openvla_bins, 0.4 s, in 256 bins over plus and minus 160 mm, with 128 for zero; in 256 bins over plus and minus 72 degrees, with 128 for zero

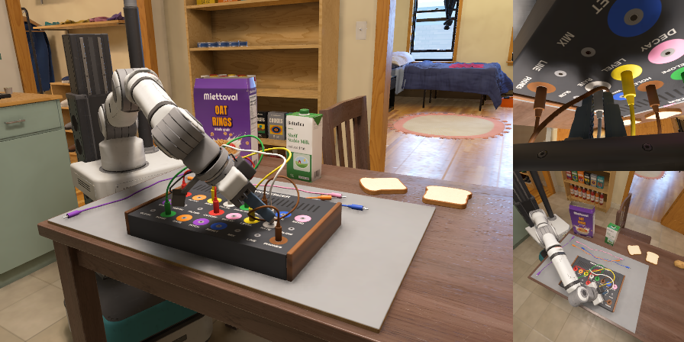R 17 78 765, 66 63 41, -30 -28 91, 10. Base. Camera 392, -3 -95 -30

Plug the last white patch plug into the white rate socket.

128 132 129 128 128 128 1 128 128 128
